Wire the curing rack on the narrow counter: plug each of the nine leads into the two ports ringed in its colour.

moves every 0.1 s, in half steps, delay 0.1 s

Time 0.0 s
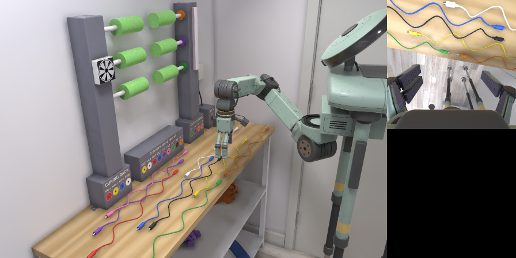C523 R527652551500600500532500595120e577612623

hold
R501500499
R504504493496504499500
R508508483487512496500e509502505
R514514474479520491500e516504510
R520516461471528487500e522504512
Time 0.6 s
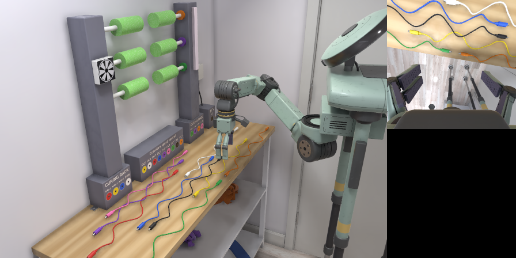C523 R528653549501600496536503593120e578612624

R524516448464536482500e527506515
R525510439456546477500e533508518
R524500432448558470500e540512522
R518488426444568463500e544514523
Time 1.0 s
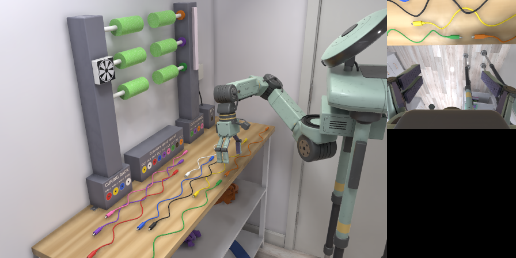C523 R532656540509595472558518579120e583613626

R507474426441576455500e550512523
R491458434436584445500e554512521
R470446447432590438500e559516523
R450440469432594432500e560520521
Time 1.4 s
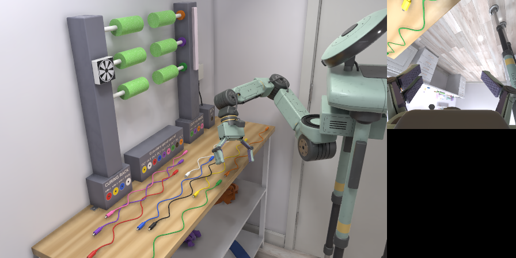C523 R534651525509572432594516530120e592614631

R430438492430598425500e564520520
R414442520429598421500e565518515
R404456549427594423500e564518514
R400474576427592423500
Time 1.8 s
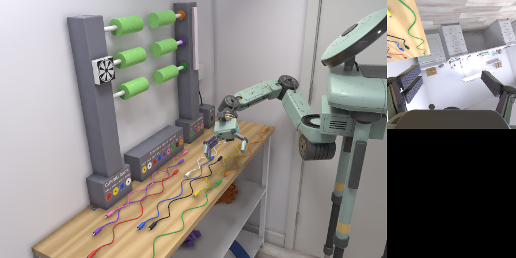C523 R521639522481535408588466468120e605617634

R406494598430588425500
R416512614432584427500
R432530620436578434500
R449542617443570441500
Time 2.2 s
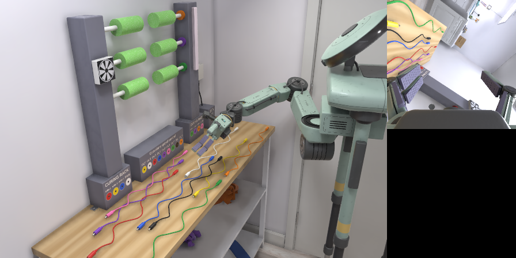C523 R502637541439514422530413461120e616620636

R466548608451560450500
R481546590459550461500
R489542575467542468500
R494532552478530476500
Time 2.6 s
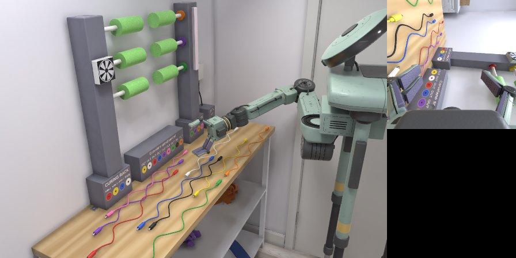C523 R494646562416517449484402493120e625622636

R499520530487518485500
R500510511
hold
R499500501
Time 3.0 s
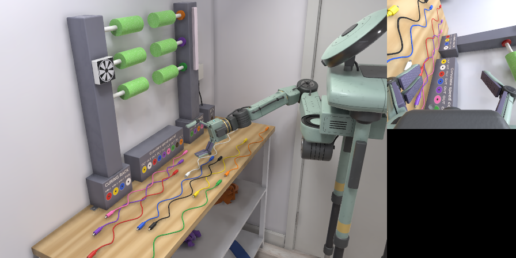C523 R494651570412522459472404508120e628622635

hold
hold
R499498501499502499500
R493496504493506496500
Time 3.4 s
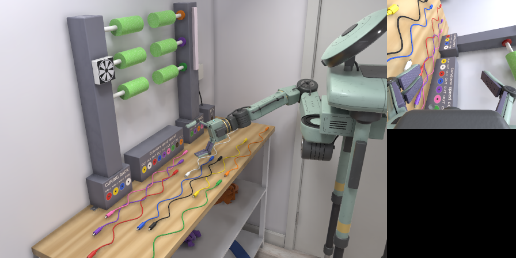C523 R494651570412522459472404507120e628622635

R483492512486514492500
R474490519477522486500
R468488522468530478500e473492502
R467488526460538473500
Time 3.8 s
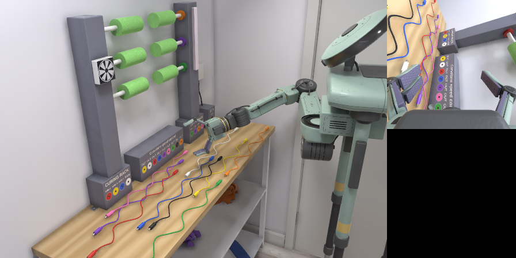C523 R491649572409524465468407519120e626622636

R468492533451544467500
R474498536444552463500e462488500
R484504534435560458500e455490498
R501510528432564452500e455490495
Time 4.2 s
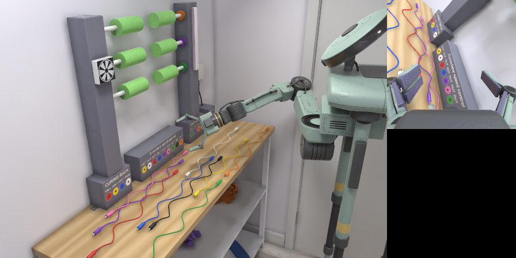C523 R484648579408536483461429558120e618619635

R517514519431570448500e455482493
R538516506432572446500e454480490
R558516492436574445500e457478490
R576512478442572442500e459478488
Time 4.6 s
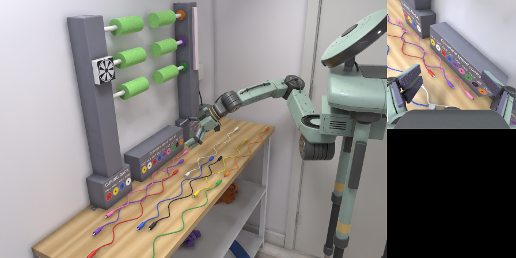C523 R487650583422563500482478596120e609617634

R590504464452568440500e456478486
R599494459462562442500e457478484
R602486459472554446500e461482485
R601478461478546448500e466484487
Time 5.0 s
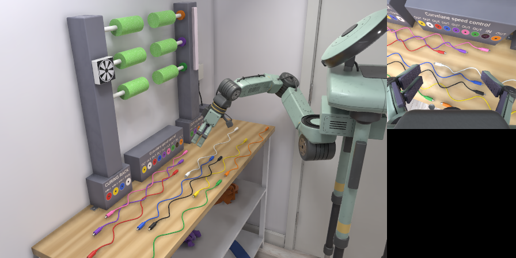C523 R505651576454589503529512595120e601613632

R597474465485538452500e469488487
R584472473492530459500e473488488
R572472480498524465500e477490489
R551476487499516475500e481492491
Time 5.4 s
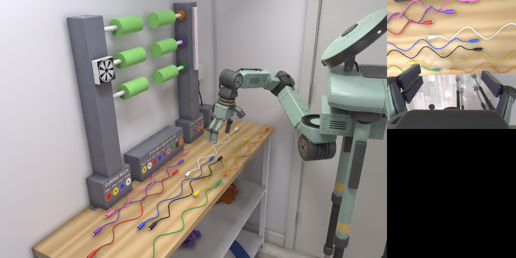C523 R524646569485599501558508581120e596610629

R531486494500510483500e489496495
R514494497e494498497
hold
hold
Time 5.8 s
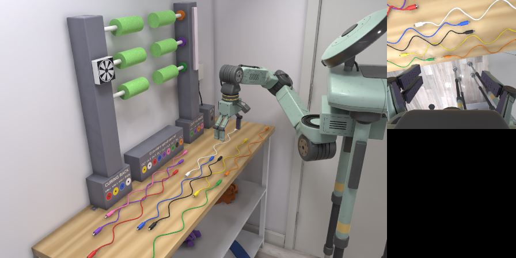C523 R532642568498600501565500576120e593609628

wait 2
R500500500
B502504498
B506510494
B511518490
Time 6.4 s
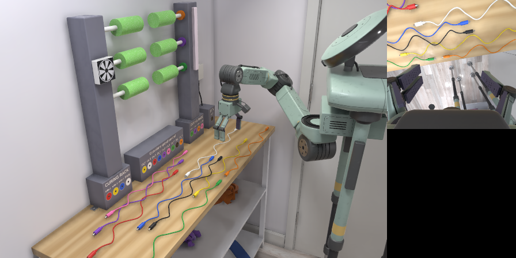C523 R532642568498600501565500576120e593609628

B515525486
B519531483
B522535480
B524538479
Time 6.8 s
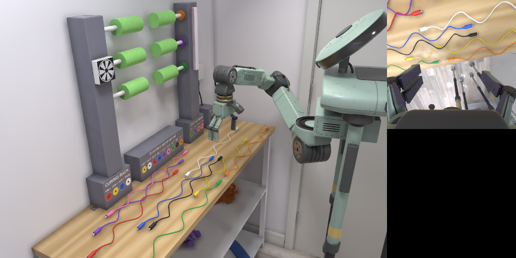C523 R525642566498600501567500574120e589609624

B526541477
B526542477
B526542477
B525541477
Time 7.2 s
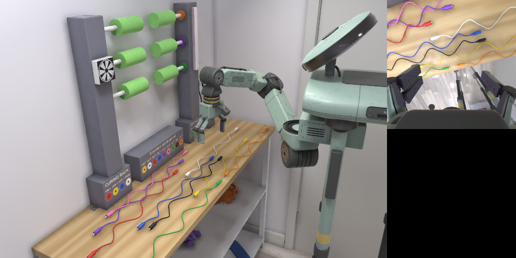C523 R512642563498600501572500569120e579609617

B524538478
B521533481
B518528484
B514522488
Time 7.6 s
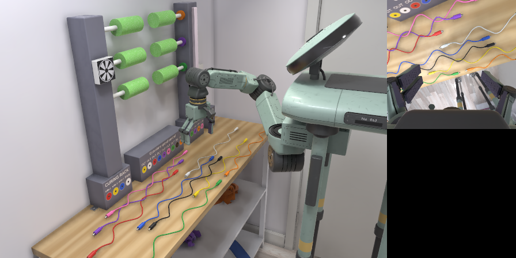C523 R500642561499600501576500565120e570609610

B510516491
B505509495
hold
hold
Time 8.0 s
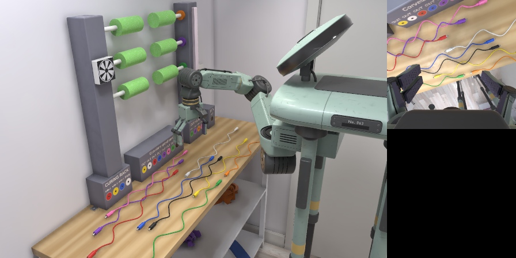C523 R494643560499600501578500563120e566609608

hold
hold
hold
hold
R496504502500508500460
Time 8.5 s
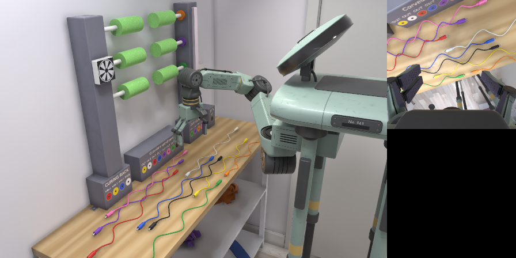C523 R494642560499600501578500563120e566609608

R492508503500520500460
R485516505500530500460
R480522506500536500460
R475528506500540500460
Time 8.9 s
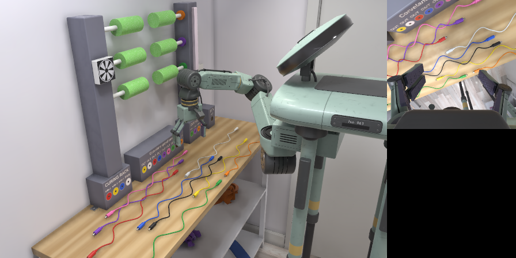C523 R493644560499600502585500553108e566608607

R473530508500542500460e479514505
R473530508500542500460e476518508
R473530508500542500460e480510503
R472530509501542501460e478516506
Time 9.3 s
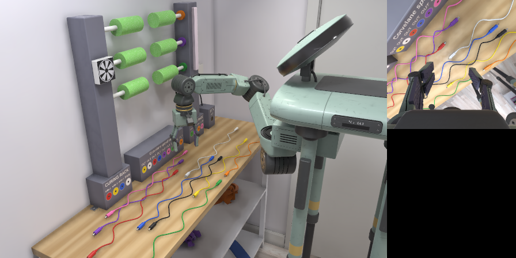C523 R487650562500600501596500527072e562609607

R472530506500540503460e475526509
R470530508499540501466e480514503
R473530508500540500500
R473528508500540500500e483502498
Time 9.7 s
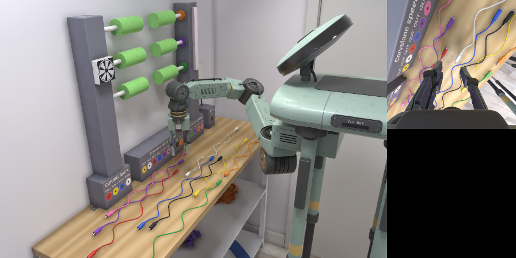C523 R482656563500600501600500498035e558612608

R473530508500542500500e475524506
R475536509500542500500e478528509
R478542506501540501500
R485544505501532501500
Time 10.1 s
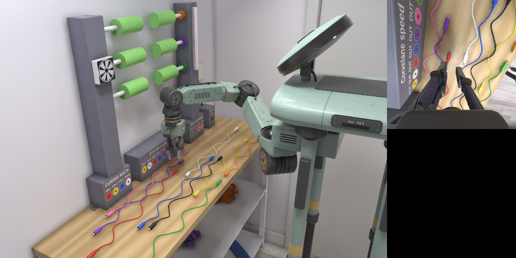C523 R476663565501600501595499469019e553615609

R492544503500522500500
R496532502499510501500
R500520500
hold
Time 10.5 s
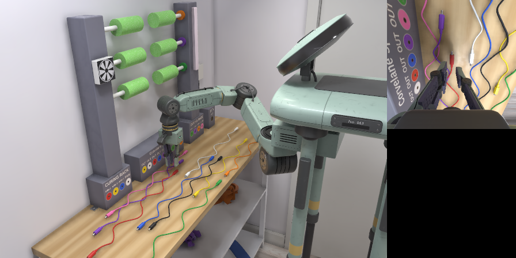C523 R474671566501600501588500453019e552617609

hold
hold
R500514500500502500500
R501528501
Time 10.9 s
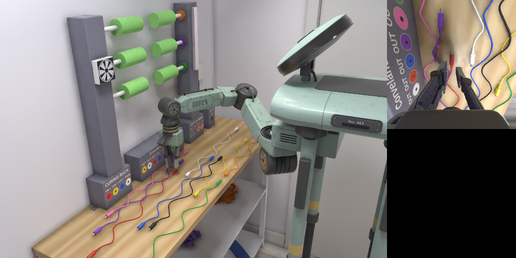C523 R474672566500600501588500453019e552618610

R501538501
R500536500
R500530500
R500520500
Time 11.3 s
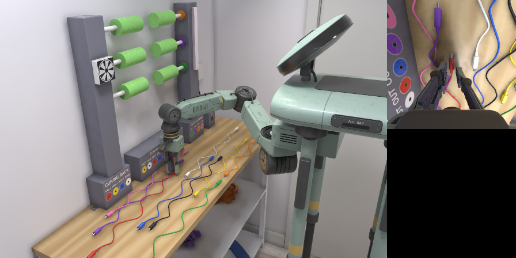C523 R474680566501600501588500452019e552621611

R500512500
hold
R500502500
R500502500500500500481
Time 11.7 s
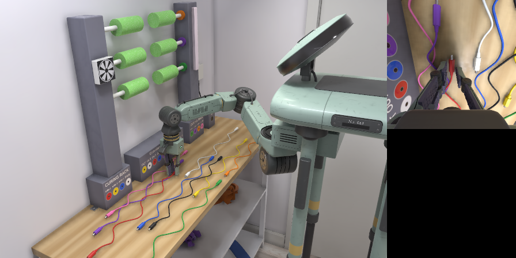C523 R474682566500600501588500452019e552622611

hold
hold
hold
hold
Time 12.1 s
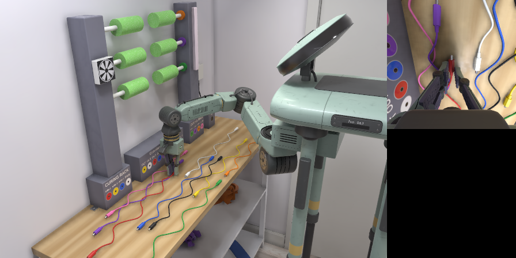C523 R474682566500600501588500452012e552622611

hold
hold
hold
R500478500e501482493
